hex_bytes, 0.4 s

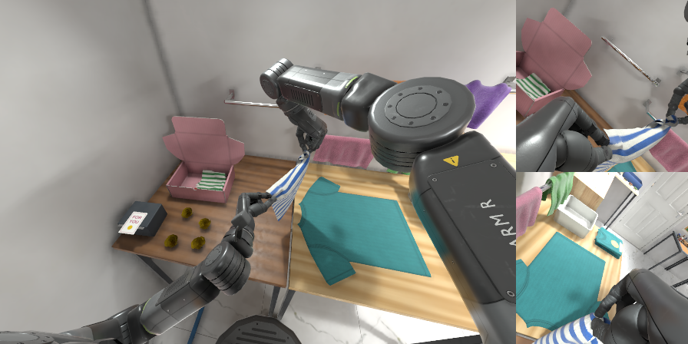R 153 328 454, 0 100 0, 94 0 -34, 0, tips 16 40 122, 16 55 123, 7 45 63, -10 43 56, -22 42 51. L 36 399 322, 79 26 56, 58 0 -82, 0, tips 13 -40 125, 17 -51 126, 6 -45 63, -10 -43 56, -22 -41 51. Base. Head 8 42. Camera 1435, 0 68 73, 100 0 0

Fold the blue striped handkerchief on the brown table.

7E983381F7FB7FC79EFFF8008008008008008008008008008008008008008008008E77527C75BF8E6866FFF800800800800800800800800800800800800800800800800800800800800
